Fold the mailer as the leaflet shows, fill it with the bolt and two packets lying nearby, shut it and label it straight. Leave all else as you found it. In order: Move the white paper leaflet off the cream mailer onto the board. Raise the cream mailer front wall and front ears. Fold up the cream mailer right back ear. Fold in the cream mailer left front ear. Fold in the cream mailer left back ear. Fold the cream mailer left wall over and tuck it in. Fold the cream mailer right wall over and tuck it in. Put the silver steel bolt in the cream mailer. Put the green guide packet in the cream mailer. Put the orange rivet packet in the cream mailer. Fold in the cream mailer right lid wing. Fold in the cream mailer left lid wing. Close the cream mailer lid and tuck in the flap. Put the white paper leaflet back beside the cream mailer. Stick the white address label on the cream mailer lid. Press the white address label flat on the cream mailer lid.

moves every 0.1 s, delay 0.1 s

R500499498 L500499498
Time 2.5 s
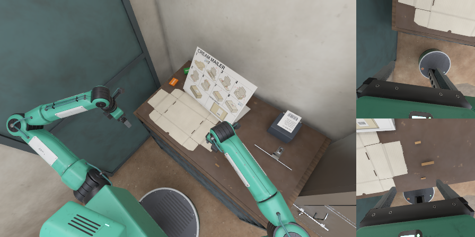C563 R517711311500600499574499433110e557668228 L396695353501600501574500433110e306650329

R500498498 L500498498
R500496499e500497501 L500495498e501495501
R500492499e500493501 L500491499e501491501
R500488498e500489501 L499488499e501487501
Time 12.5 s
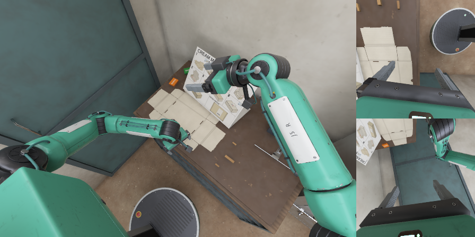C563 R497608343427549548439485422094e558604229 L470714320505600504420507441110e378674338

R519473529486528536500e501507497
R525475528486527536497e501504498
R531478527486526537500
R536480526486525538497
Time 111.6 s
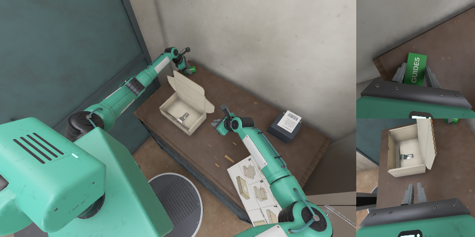C563 R515715351452576543567500574011e563651238 L486745472550586507513500401050e411680389

hold
L499498498500500500497
L499498498500500500497
L499498498500500500497
L500498498500500500497
L500498498501500500497
L499498497501500500497
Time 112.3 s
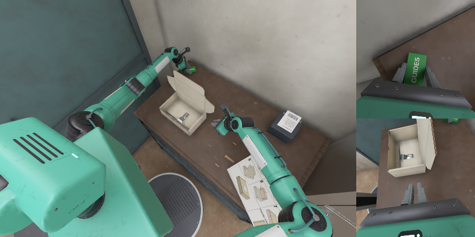C563 R515715351452576543567500574011e563651238 L486745472550587506513500401049e412680389

L499498498500500500497
hold
L500498498500500500497
L499498497500500500497
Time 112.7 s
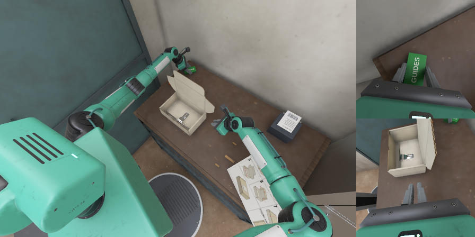C563 R515715351452576543567500574011e563651238 L486745472550586506513500401049e412680389

hold
L496488496500499500497
L491470492500499500497
L479464485500499500497
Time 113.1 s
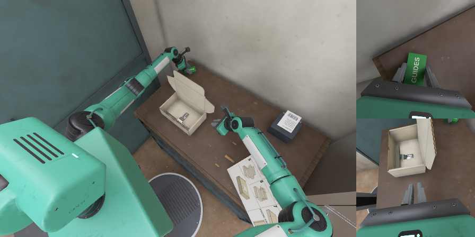C563 R515715351452576543567500574011e563651238 L486743471550587507514500401049e409681389

L466472475500498500497
L459481469500497499497
L458484468500497499497
L459485467500496499497
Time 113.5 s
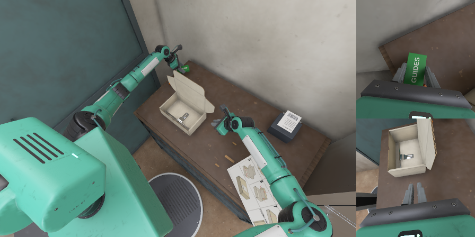C563 R515715351452576543567500574011e563651238 L475732465549587509516501401049e385684386

L461485465500494499497
L463486463500491499497
L465487461500489499500
L466487459500487498500
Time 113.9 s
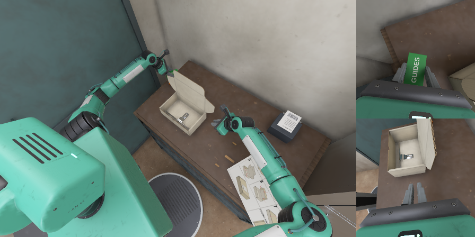C563 R515715351452576543567500574011e563651238 L457725451549586514524501403049e357681379

L468488458500485498500
L469489458501484498500
L469489458501484498500
L469489457501484498500
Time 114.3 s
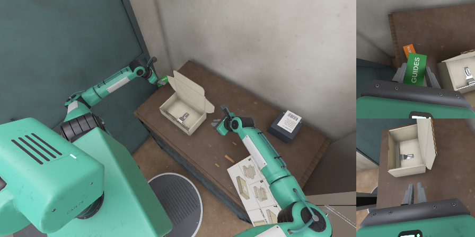C563 R515715351452576544567500574011e563651238 L440720432547584526547501412049e337678365

L471489457501483498500e481518450
L483490457501484498500e491520457
L504494459500487499500e503520475
L524498466500491500500
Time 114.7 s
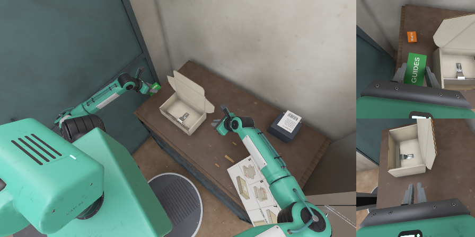C563 R515715350452576544567500574011e563651238 L429715413542582538567500425049e327685344

L540502476500496500500
L547504483
L549503485500500499500
L546502485
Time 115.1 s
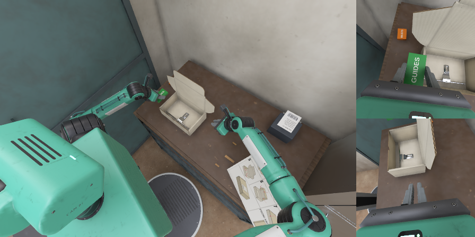C563 R515715351452576543567500574011e563651238 L444716402539582542573501431049e337694348

L542502486
L533502489500501500497
L520501493500500500497
L509499496500500500497
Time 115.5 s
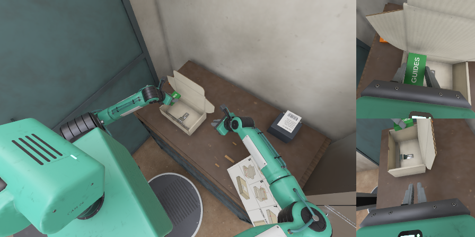C563 R515715351452576543567500574011e563651238 L462718396539582542573501431049e354702354

L502499498500501499497
L499499498500501499497
L499499498500500500497
L500499499500500500497
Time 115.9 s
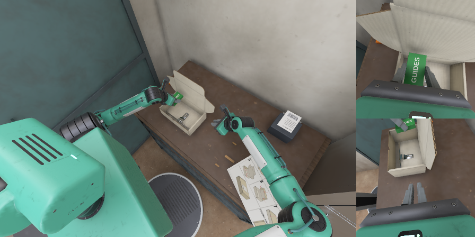C563 R515715351452576543567500574011e563651238 L464718395540582542572500431049e356703354

L501499499
L500499499500500500497
L499498498500500500497
L499498498
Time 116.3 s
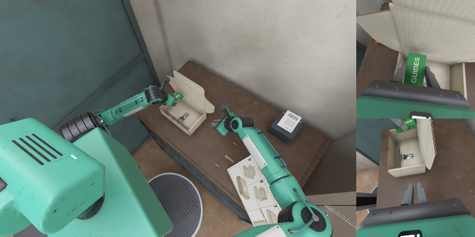C563 R515715351452576543567500574011e563651238 L464718395540582542572500431049e356703354

L500499499500500500497
L500510499500499500490
L500529500500499500490
L500542500500500500490
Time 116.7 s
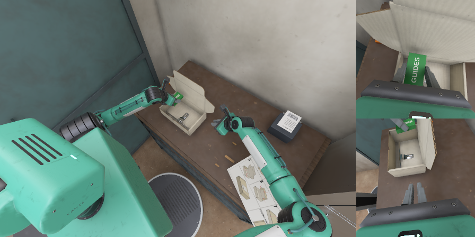C563 R515715351452576543567500574011e563651238 L464720396539582542573500431048e356704353

L500545500
L500538499
L499527499
L499515498500499500513
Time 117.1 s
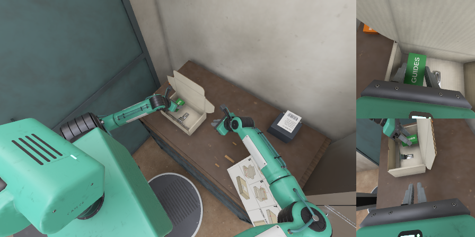C563 R515715351452576543567500574011e563651238 L465739396539582541573500431048e354707346

L500505498
L500503498500500500500
hold
hold
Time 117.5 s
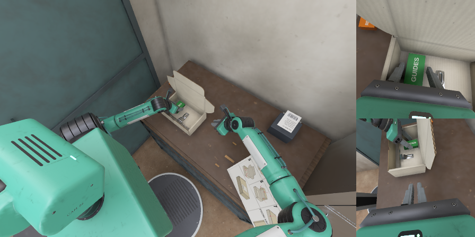C563 R515715350452576544567500574011e563651238 L464742396538582542573501431061e355707345

L500501499
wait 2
L500478499
L500455499
L500444499
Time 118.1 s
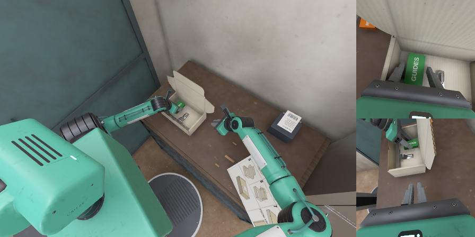C563 R515715351452576544567500574011e563651238 L464742396537583542573501431061e355707346

L500449498
L500468498
hold
L500498499
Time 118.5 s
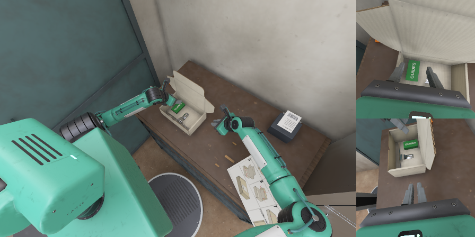C563 R515715351452576544567500574011e563651238 L464719396539582542573500432061e357704353

hold
hold
R500500498 L500497499
Re498499501 L500493499e500493502
Re497496502 L500488498e500487501
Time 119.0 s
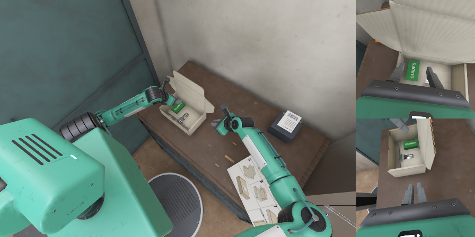C563 R515715351452576543567500574011e563651238 L464719396539582542573500432061e357704353

Re496495502 L499485498e501485500
Re495495502 L499483498e501485500
Re495494502 L500482499e501483501
Re495494502 L500482499e502482501
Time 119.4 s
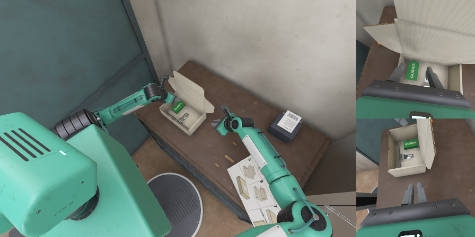C563 R515715350452576543567500574011e562649238 L464713396539582542573500432061e357698353

Re495494502 L500482499e502484500
R499499498e496495502 L500485498e502486500
Re497496502 L500488498e501489501
R500499498 L499492499e501494501
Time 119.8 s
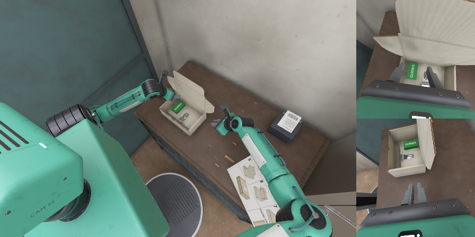C563 R515715351452576544567500574011e560645239 L464705396539582542573500432061e357690353

hold
hold
hold
L500498498
hold
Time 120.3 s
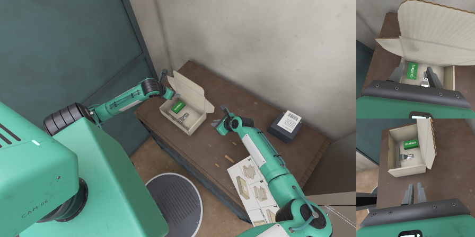C563 R515715351452576544567500574011e560645239 L464704396539582542573500432061e357688353

R500499499
R502499501 B498499501
R503499503 B495497502
R505498503500501500500 B492496503
R507498504 B490495504
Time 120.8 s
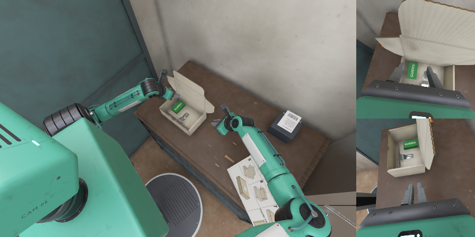C563 R515715351452576543567500574011e559645239 L464704395539582542573500432061e356688352

R508498506 B489494505
R507499508500501500500 B489494505
R508499508 B489494504
R508500506 B490495504
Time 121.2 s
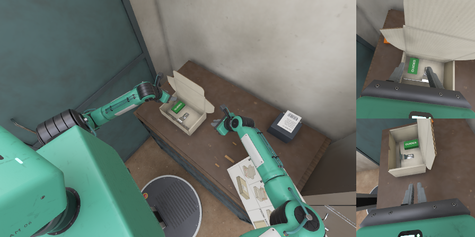C563 R515715351452576543567500574011e555646238 L459704391538582543574500433061e352688346

R506499504501501500500 B493496503
B496498502
R501499500
hold
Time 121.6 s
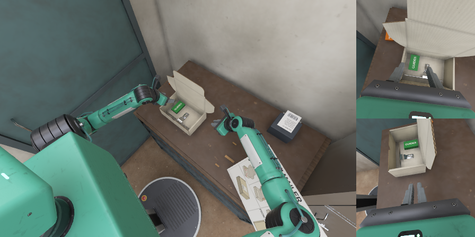C563 R515715350452576544567500574011e553646237 L456704388538582543575500434061e350688342

hold
R499499499
hold
hold
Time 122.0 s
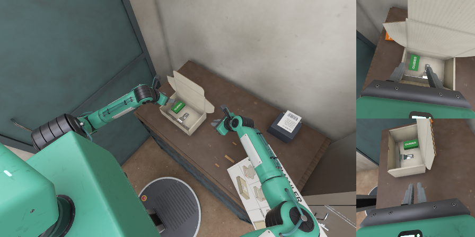C563 R515715351452576544567500574011e553647237 L456704388538582543575500434061e350688342

hold
hold
L492502519500511504503
L484505539499521507507
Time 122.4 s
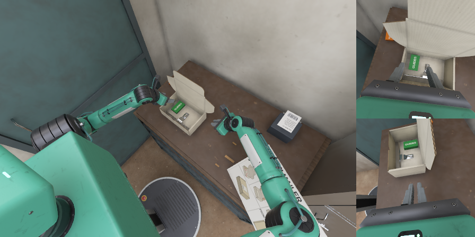C563 R515715351452576544567500574011e553646237 L456704388538582543575500434061e349688342

L480505548498524508500
L480505548498525508503
L480504548499525508500
L480504547499525508503e502470528
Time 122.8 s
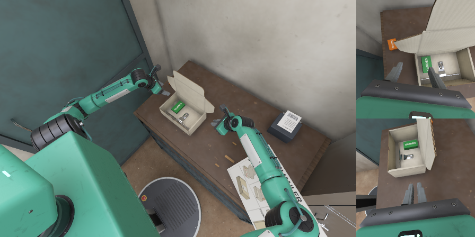C563 R515715351452576544567500574011e553647237 L450706405540587530551505414071e341671357

L480503546499525508500e510478526
L481504546499525508504e518484525
L486510546499527509500e531493525
L494516543499529509504
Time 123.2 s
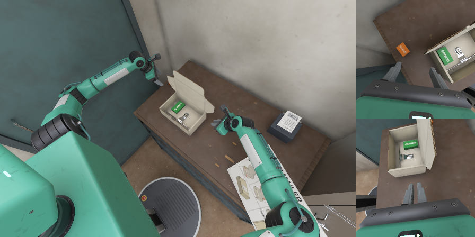C563 R515715351452576544567500574011e553647237 L442709427537592513515508401078e345660369

L510524532500529509500
L525530521500528509500
L531530514500525509500
L528526510500522508503
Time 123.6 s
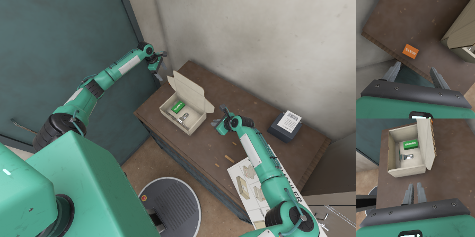C563 R515715351452576544567500574011e553646237 L444720446525597495466504406082e368662378

L519518505500515506500
L511509501501508503500
L504503499
hold
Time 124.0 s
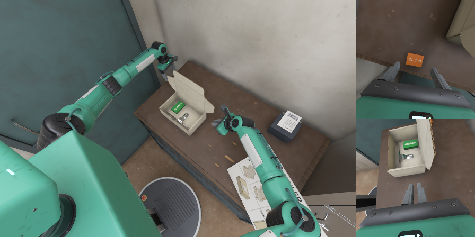C563 R515715351452576544567500574011e553646237 L453728449515598490445500417085e387663381

hold
hold
hold
hold
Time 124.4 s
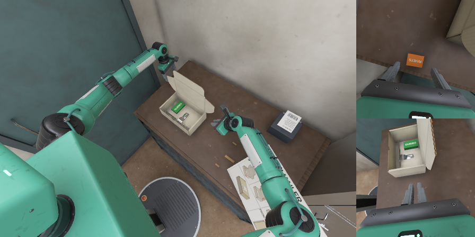C563 R515715351452576544567500574011e553646237 L454729449515598490444500417085e388663381

L501520498500501500500
L502540498500501500497
L504539497
L504527497501500500497
